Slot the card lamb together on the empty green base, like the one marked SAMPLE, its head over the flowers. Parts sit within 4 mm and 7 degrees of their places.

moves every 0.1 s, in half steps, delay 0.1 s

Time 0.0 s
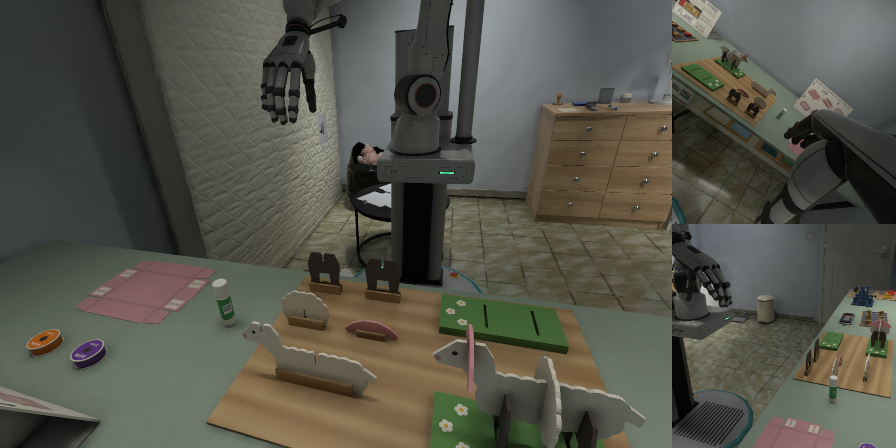C527 R473532487500600500471500404136t521485675i530648677m506649678r482650673l460647646e576445544

hold
B504498500
B513492500
B526484500
B537477500
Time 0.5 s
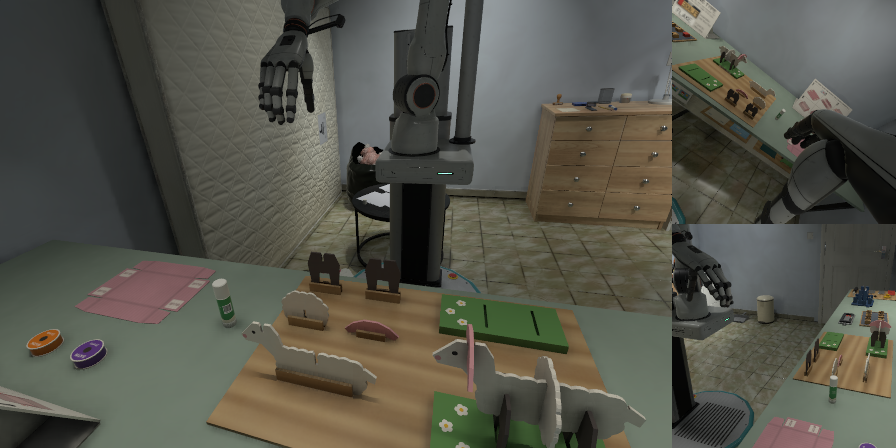C527 R471531485499600500471500404136t521484675i530648677m506649678r482650673l460647646e575445542

B545472500
B549470500
B550470500
B547472500
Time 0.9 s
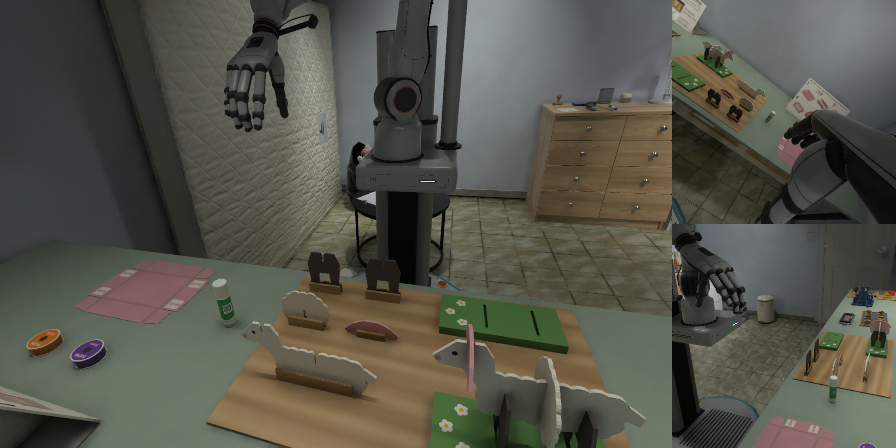C527 R452532469500600500471500404136t521484675i530648677m506649678r482650673l460647646e558445528

B540476500
B530482500
B518489500
hold
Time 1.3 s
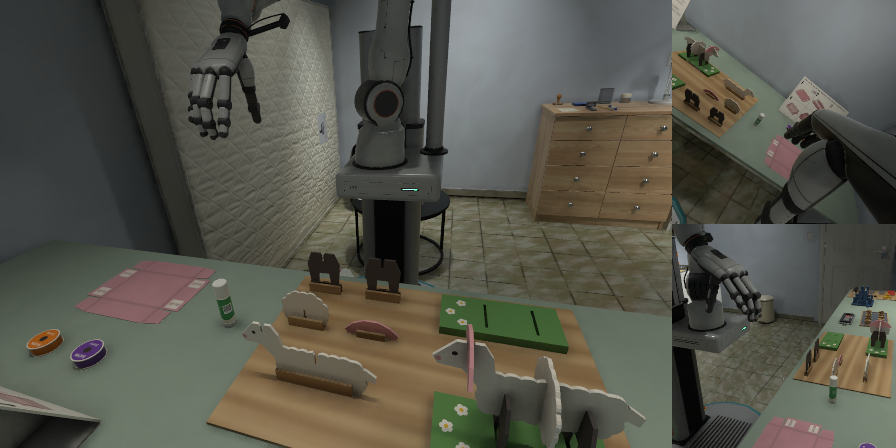C527 R438532456500600501471501404136t521484675i530648677m506649678r482650673l460647646e543445514

hold
hold
hold
hold
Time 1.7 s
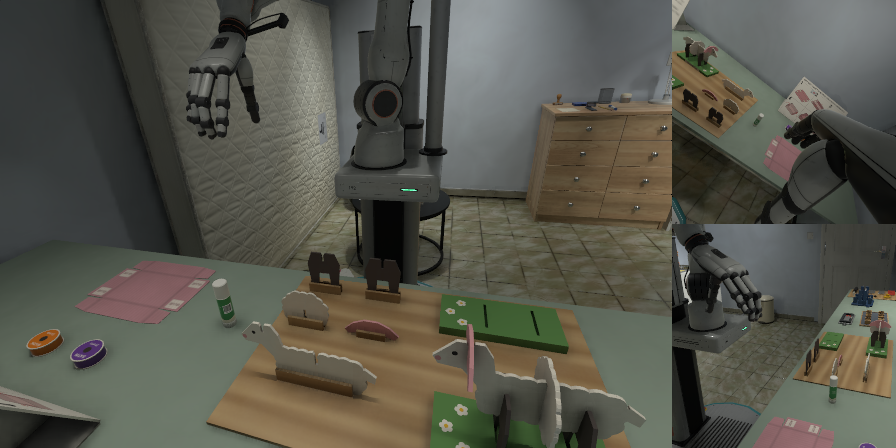C527 R439532456500600500471500404136t521484675i530648677m506649678r482650673l460647646e542445513

R500502500
R500512500e500512500
R500528500e500530500
R500544500e500542500
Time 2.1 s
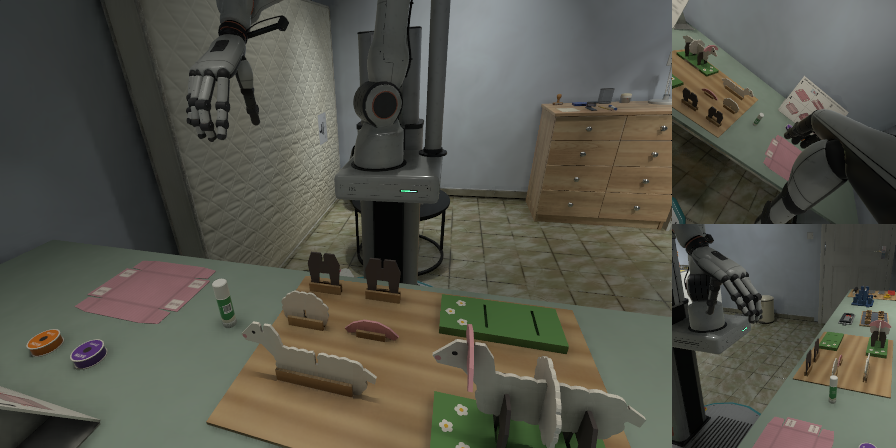C527 R438534456500600500471500404136t521484675i530648677m506649678r482650673l460647646e542446513

R500552500e497544499
R500552500e497542499
R500544500e500540500
R500536500e503540501
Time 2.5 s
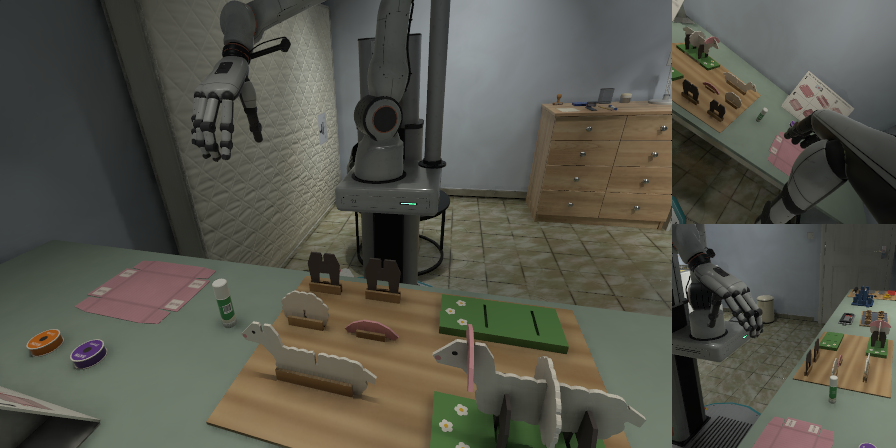C527 R438545456500600500471500404136t521484675i530648677m506649678r482650673l460647646e541455513

R503536501e503542501
R502532499e503542501
R500522500e503536501
R500508500
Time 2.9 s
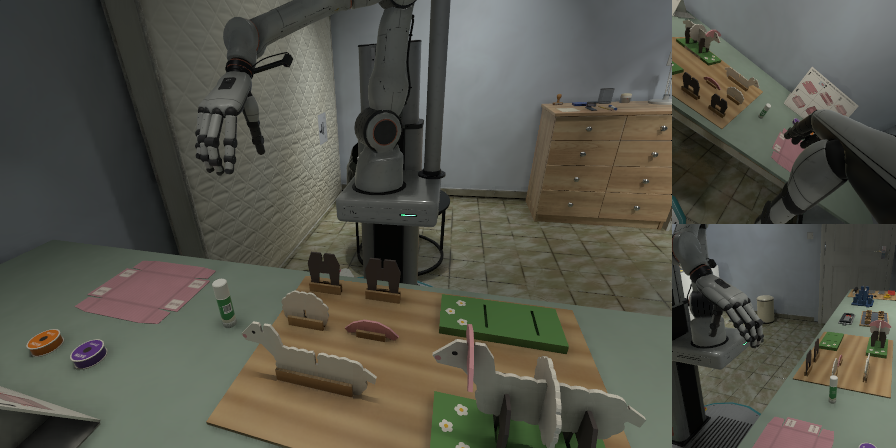C527 R439553456500600500471500404136t521484675i530648677m506649678r482650673l460647646e542464513

hold
hold
hold
hold
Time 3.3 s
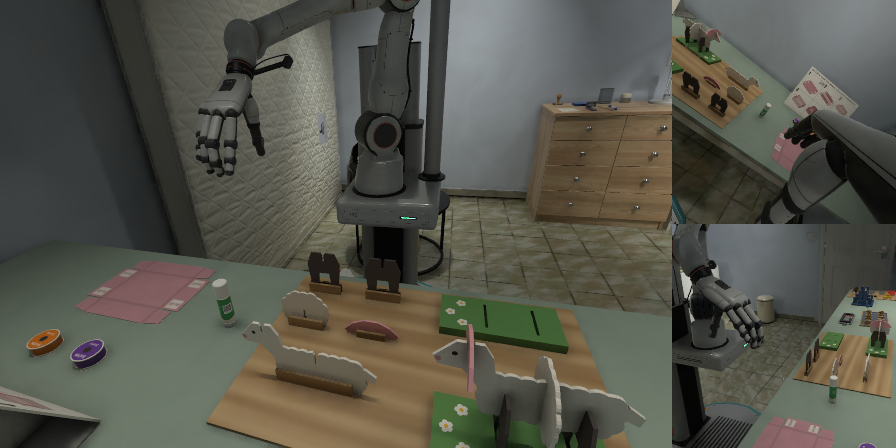C527 R439553456500600500471500404136t521484675i530648677m506649678r482650673l460647646e542466513

hold
Ri501500500r500493501l500499500
Ri502500500m501500500r500461498l502479508
Ri503500500m503500500r502417467l507436502
Rr503421431l510414467
Rm502500500r503457428l507438435
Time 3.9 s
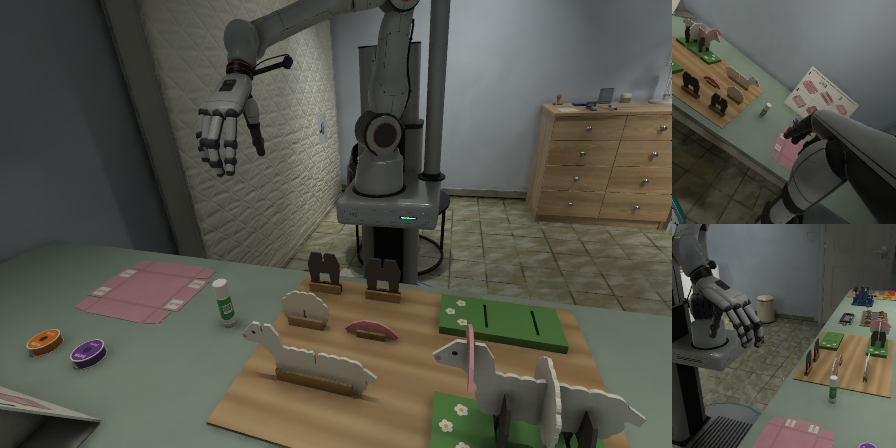C527 R439553456500600500471500404136t521485675i532648677m507649678r483600666l463616655e542466513

Rr501491464l503478443
Rr501500493l501499475
Rr500500497l501501492
R503502497t500504501i501493501m500496500r500501494l500501496
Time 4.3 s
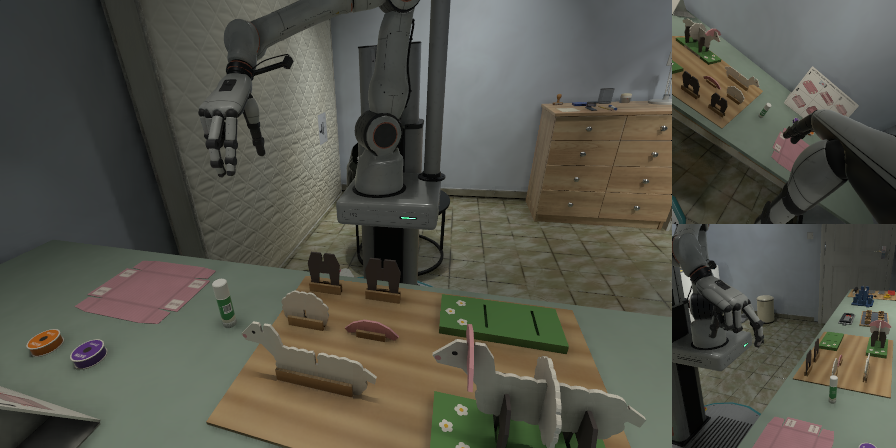C527 R439553456500600500471500404136t521484675i533648677m509649678r486556600l470555589e542466513

R512504488t500510501i501487501m500490500r500501495
R528508474t500511501i500486500m500488500
R550514456t500513500i500489500m500488500
R568520441t500512500i500488500m500488500
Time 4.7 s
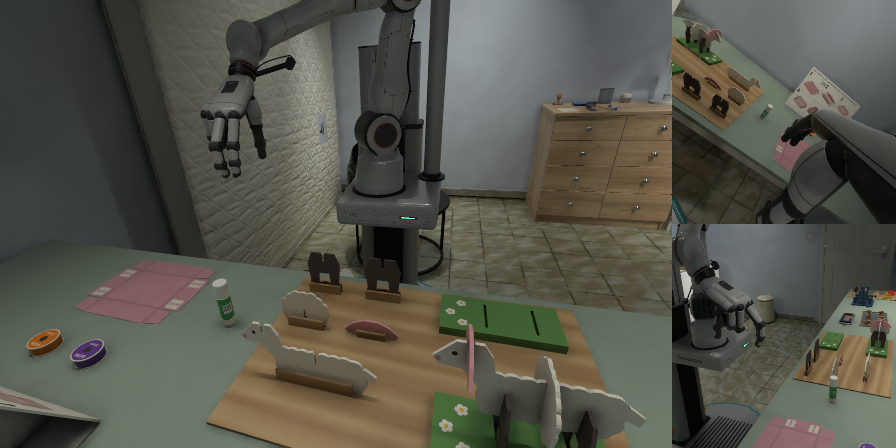C527 R441554453500600500471500404122t522494677i534635678m509640678r486557594l470556585e543466514

R577524433t500512500i500487500m500488500
R580524429t500513500i500488500m500488500
R563520444t500512500i500488500m500488500
R530508474t500511500i500488500m500488500
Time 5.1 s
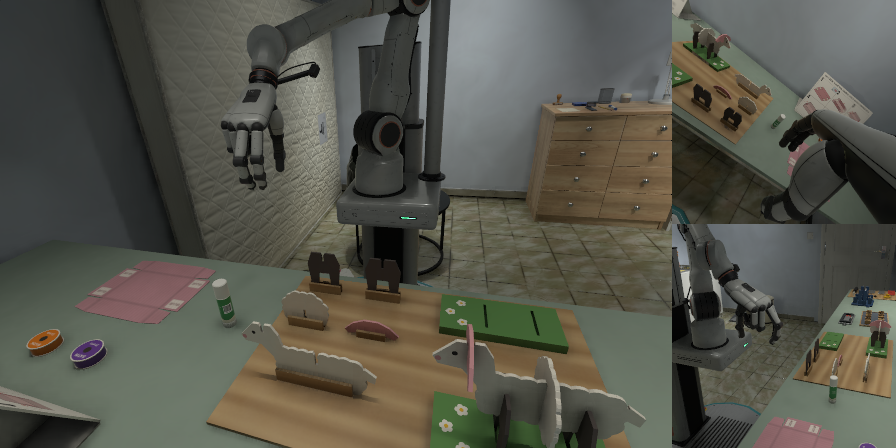C527 R457559439500600501471501404091t522509677i534619678m509624678r486557594l470556585e549468522

R506500495t500510500i500488500m500488500
R500498500497502499500t500510500i500488500m500488500
Rt500509500i500488500m500488500
Rt500509500i500488500m500488500
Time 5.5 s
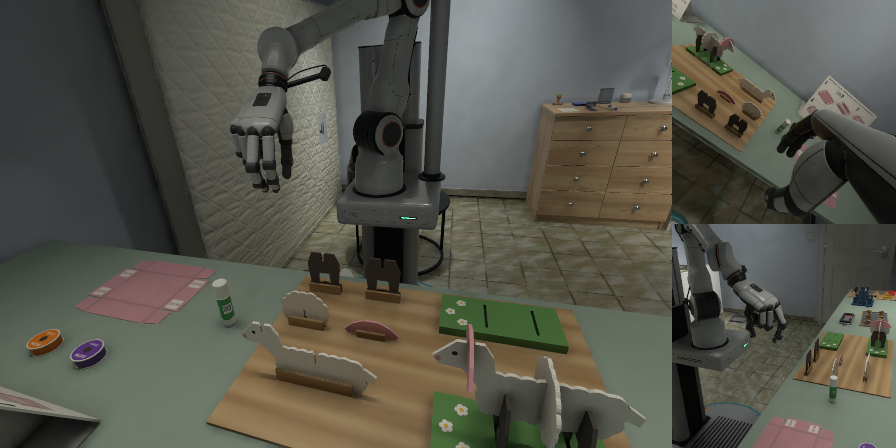C527 R461560436499600501470500405061t522523677i534603678m509608678r486557594l470556585e549469525

Rt500510500i500489500m500488500
Rt500510500i500494500m500489500
Rt500510500i500497500m500495500
Rt500500499i500498500
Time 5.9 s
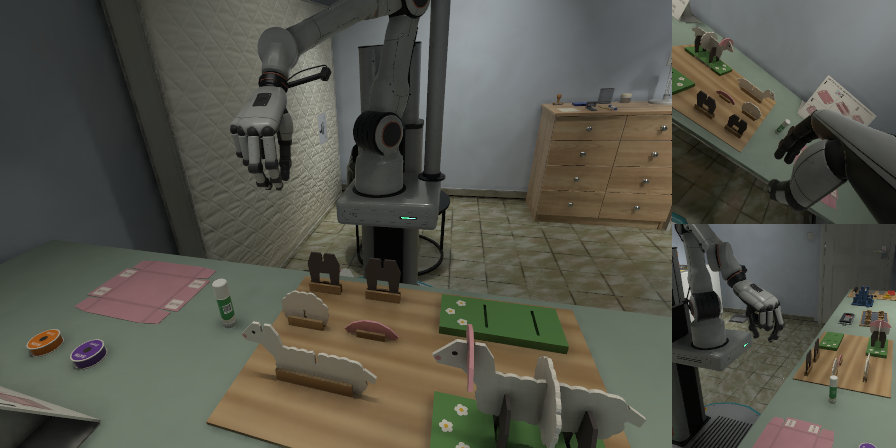C527 R461560436500600500470500405034t522535677i534590678m509593678r486557594l470556585e549469525

Rt501510497i499494498m500494498r500500498l501500498
Rt500502500i500500499m500498500r500500499l501500500
Ri500502500r500500501
Rt499499502r500500501l500500501
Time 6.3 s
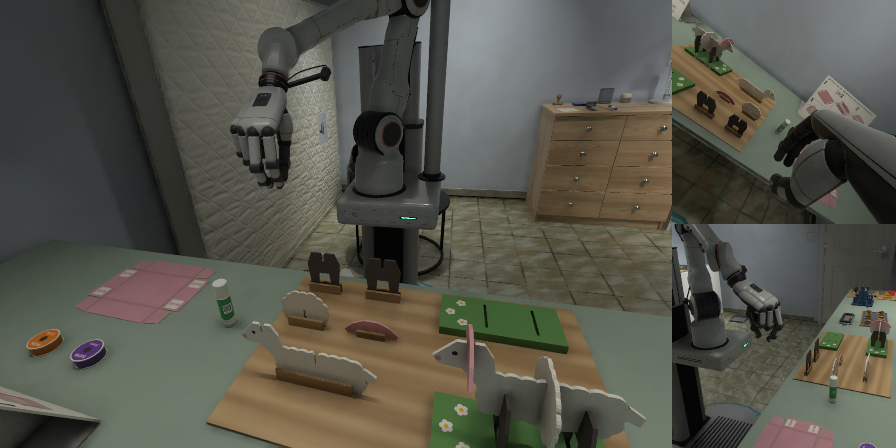C527 R461560436500600500470500405021t522544675i533585677m509587677r486557593l470556584e549469525

Rt500506499i500498500m500497499r500500499l500500499
Rt501520494i499490497m500490496r500500496l500500497
Rt500501500i500501500m500501500r500501500l500500501
Rr500500502l500500502
